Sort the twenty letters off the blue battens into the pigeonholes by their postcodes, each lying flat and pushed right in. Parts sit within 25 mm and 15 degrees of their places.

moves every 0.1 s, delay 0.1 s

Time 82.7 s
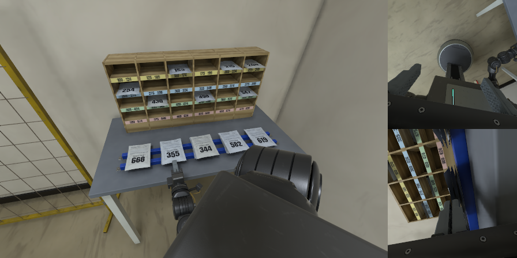C539 R475653373475500597500600500003e550653285 L431536239500600500554500584110e421474173 E443539

R500480499
R501466499
R505456500
R516454508
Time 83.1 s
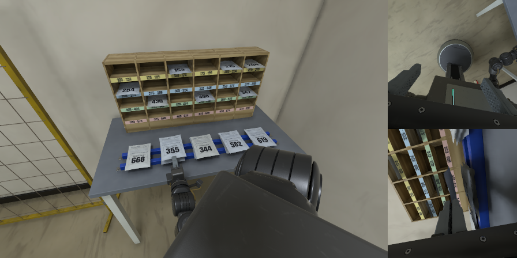C539 R476643373475500597500600500003e550653286 L431536239500600500554500584110e421474173 E443539

R528460517502500500500
R538469524e533491527
R543477527502501501500e541486531
R545479528502501501500
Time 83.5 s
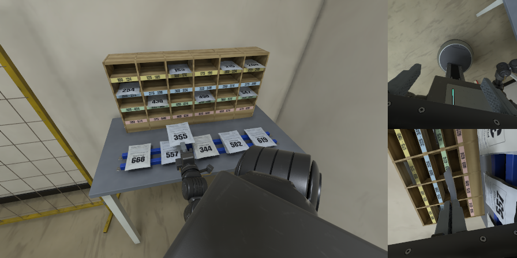C539 R488628381475499597500600501003e556651292 L431536239500600500554500584110e421474173 E443539

R544479528502501501500
R544480528502501500500
R544480528502501500500
R544480528502501500500
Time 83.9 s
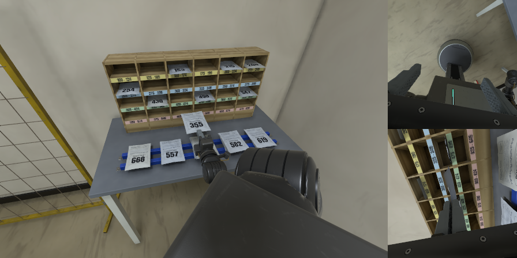C539 R506620393476496597499600504003e576642305 L431536239500600500554500584110e421474173 E443539

R544480528502501501500
R544480528e548443528
R544480528502500500500
R544480528502501500500
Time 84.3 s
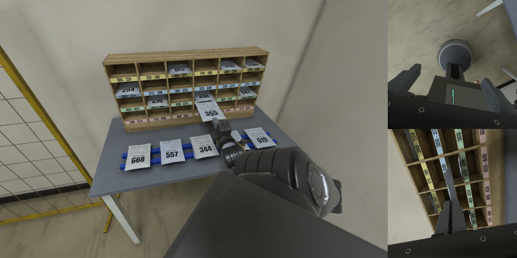C539 R524612404477493597498600506003e597621317 L431536239500600500554500584110e421474173 E443539

R543479528502501500500e531447507
R543479528502501501500e524462492
R544479528502501501500e519478480
R545480527502501501500e514489475
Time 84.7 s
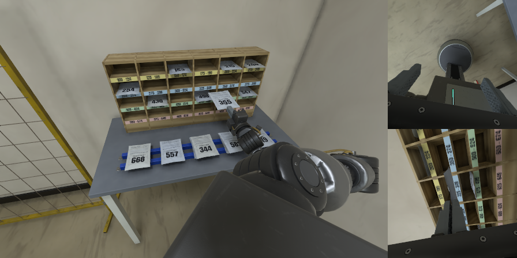C539 R542603416477491597498600509003e611599321 L431536239500600500554500584110e421474173 E443539

R542482525502501500500e508498478
R533486519e503504483
R523491513e501507488
R512495506e500506493
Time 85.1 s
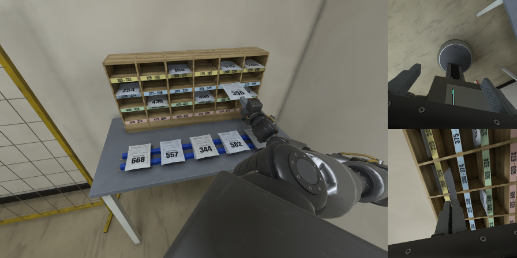C539 R557597426478488597498599511003e614597313 L431536239500600500554500584110e421474173 E443539

R505498502e500503497
Re500501499
hold
R499500500
R498500503
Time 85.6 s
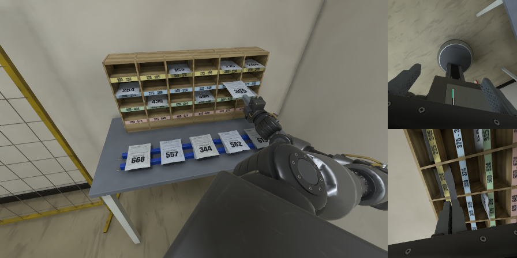C539 R559595427478489597498599511003e615598311 L431536239500600500554500584110e421474173 E443539

R497498510499500500500e495507506
R495497521497500500500e489513513
R493495534495500499500e483518523
R490496543494500498500e478519532
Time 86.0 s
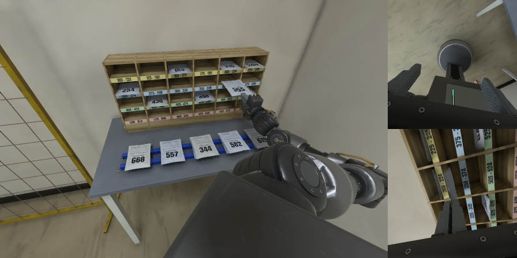C539 R557595433478491597498600509003e612601314 L431536239500600500554500584110e421474174 E443539

R489497547494500498500e473518538
R490500547495500499500e473511539
R490504545496500500500
R491508541
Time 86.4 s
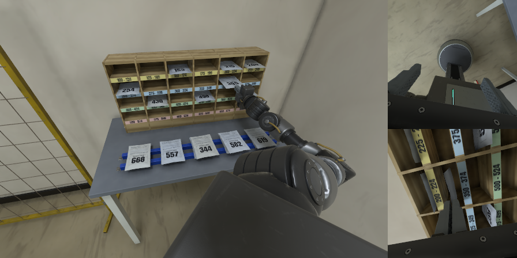C539 R553594452478498598499600502003e602608329 L431536239500600500554500584110e421474173 E443539

R492510537
R494509529
R495506520
R497502511500500499514
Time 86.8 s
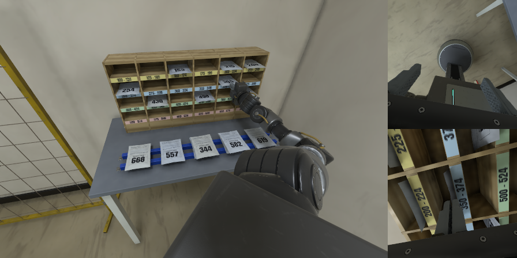C539 R550598466478500598499600500003e594606341 L431536239500600500554500584110e421474173 E443539

hold
hold
hold
hold
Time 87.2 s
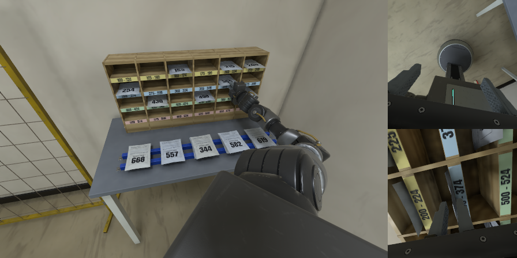C539 R549598468478500598500600500017e592605344 L431536239500600500554500584110e421474173 E443539

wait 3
R501500492e506500494
R504501481e511503485
R507504466e516509471
R508507455e517515461
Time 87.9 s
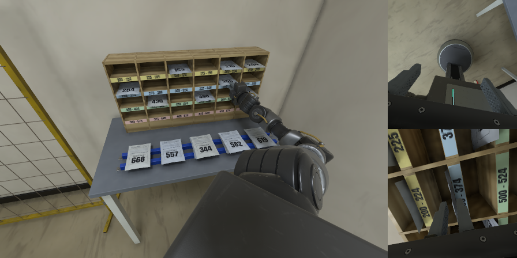C539 R550598465478500598500600500017e595606341 L431536239500600500554500584110e421474173 E443539

R507514449e516518455
R506520449e513519453
R505524450e510519451
R504525450e507518450
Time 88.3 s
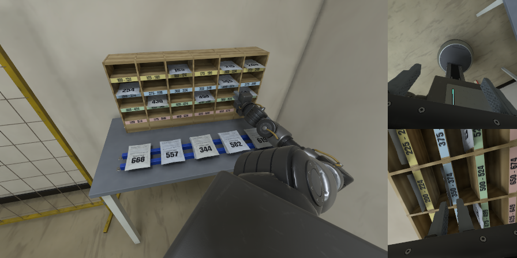C539 R553604445478500598500600500017e601612324 L431536239500600500554500584110e421474173 E443539

R504524449
R505524448
R505524448
R504523449
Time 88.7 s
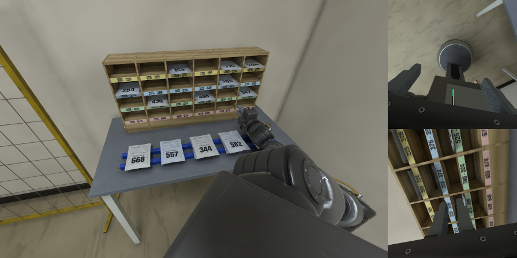C539 R555613424478500598500600500017e603619302 L431536239500600500554500584110e421474173 E443539

R504524450
R504525449
R505524450e493499446
R504522453
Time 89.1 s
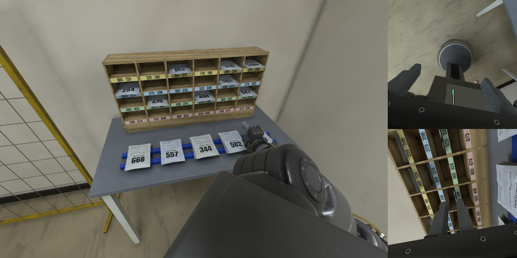C539 R558623403478500598500600500017e601623279 L431536239500600500554500584110e421474173 E443539

R503517464
R502512476
R501507488
hold
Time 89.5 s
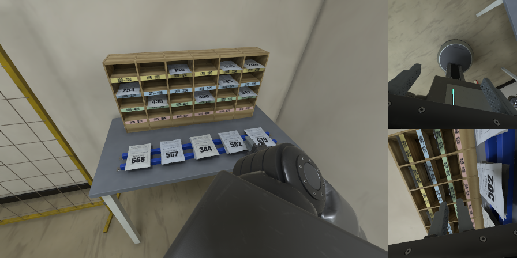C539 R559630388478500598500600500017e599622263 L431536239500600500554500584110e421474174 E443539

hold
hold
hold
R500506500
R499514500
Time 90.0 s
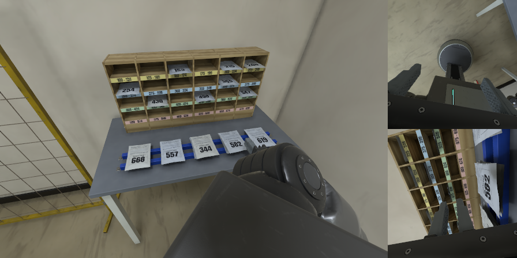C539 R559631387478500598500600500017e598621262 L431536239500600500554500584110e421474173 E443539

R498525500500499500500
R498534500500498500500
R498539500
R498539501499498500500
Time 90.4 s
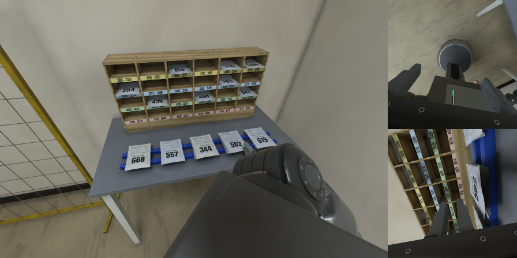C539 R559640387477500597500600500017e595625262 L431536239500600500554500584110e421474173 E443539

R496528506
R496517511
R496507513
R498503510500500500500
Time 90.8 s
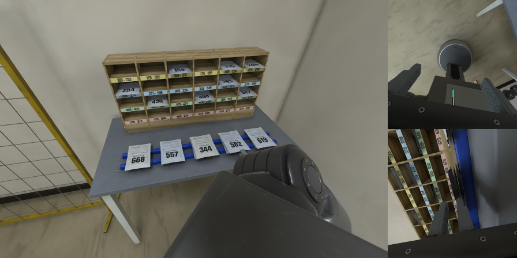C539 R557652389475500597500600500017e591630265 L431536239500600500554500584110e421474173 E443539

R498500506
hold
hold
R500500500500500500483
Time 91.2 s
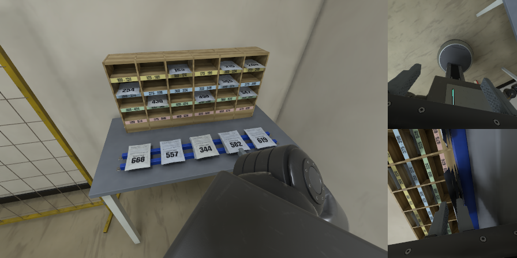C539 R556653392475500597500600500017e591631268 L431536239500600500554500584110e421474173 E443539

hold
hold
hold
hold
hold
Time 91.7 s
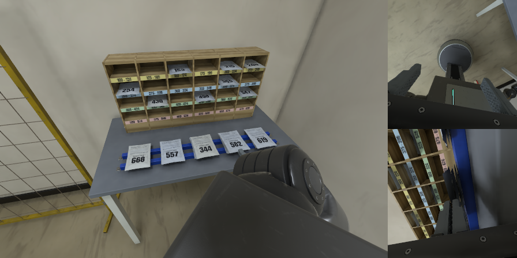C539 R557653392475500597500600500003e591631268 L431536239500600500554500584110e421474173 E443539

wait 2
R500490499
R500479498
R498463498
R492454499500500500500e515486500
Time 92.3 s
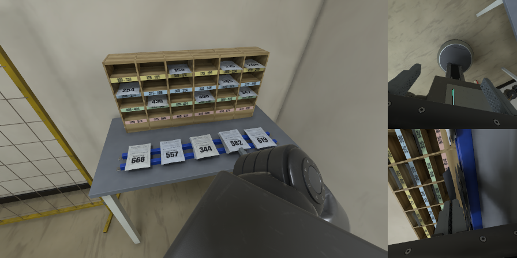C539 R557649392475500597500600500003e592630267 L431536239500600500554500584110e421474173 E443539

R474461502499500500500
R457475505499500500500
R446487507499501500500
R443493508498501499500
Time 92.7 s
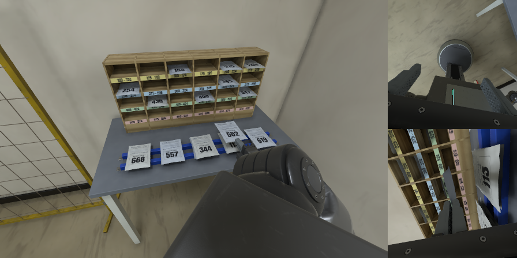C539 R547634393475502597500600498003e593629270 L431536239500600500554500584110e421474174 E443539

R442496508
R442497508498500500500
R442497508498500500500
R442496508498500499500
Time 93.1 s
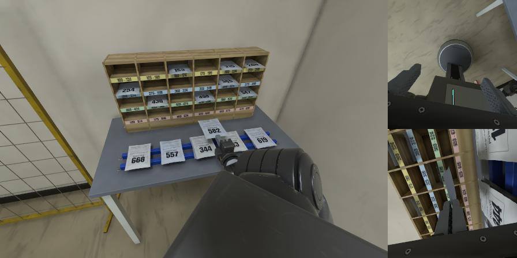C539 R523632396476504597501600496003e575644277 L431536239500600500554500584110e421474173 E443539

R442497508498500499500
R443497508498500500500
R443497507498501500500
R442497507498501500500
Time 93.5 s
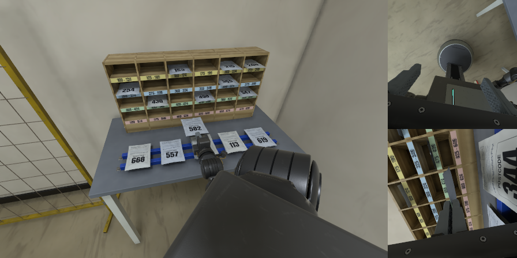C539 R499631399477507597502600493003e548653283 L431536239500600500554500584110e421474173 E443539

R441497508498500499500
R442496508498500499500
R444496507498501500500
R447497507498501500500
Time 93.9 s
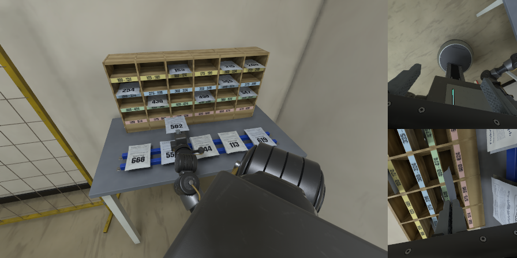C539 R475630402477510597503599490003e519654286 L431536239500600500554500584110e421474173 E443539

R457498505498500500500e461491510
R471498503e480495512
R486499502499500500500e494498509
hold
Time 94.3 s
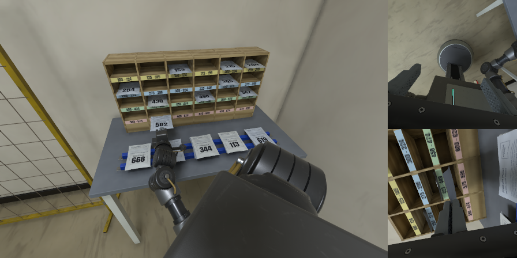C539 R458629404478512597502599488003e502651290 L431536239500600500554500584110e421474173 E443539

hold
hold
hold
R499501507
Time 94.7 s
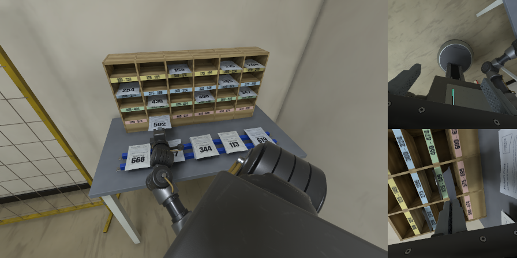C539 R456629404478513597503599487003e501650291 L431536239500600500554500584110e421474173 E443539

R497501516
R494502529
R491503540
R489504547
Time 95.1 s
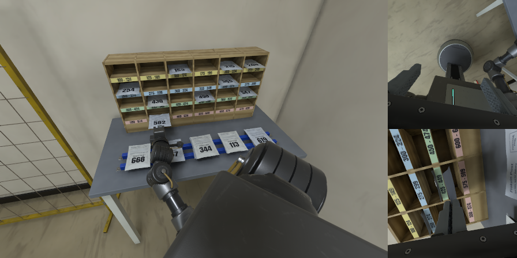C539 R455629411479513597503599487003e500650297 L431536239500600500554500584110e421474173 E443539

R490505548
R490508546
R491510544
R491512539
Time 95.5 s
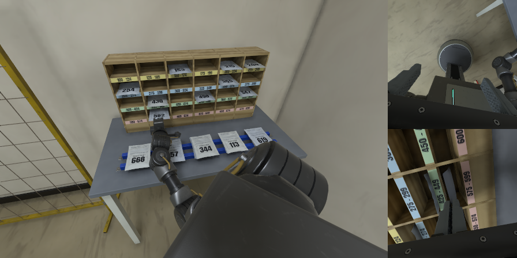C539 R450632430479513597502599488003e497645313 L431536239500600500554500584110e421474173 E443539

R493512535
R494508526
R496504516500499500540
R498501507500499500540
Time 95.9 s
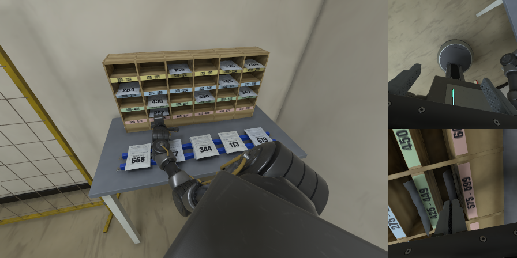C539 R447636444479513597503599488003e495640324 L431536239500600500554500584110e421474173 E443539

R500500502500500500540
R500500499500500500540
R500500499500500500540
R500500500500500500540
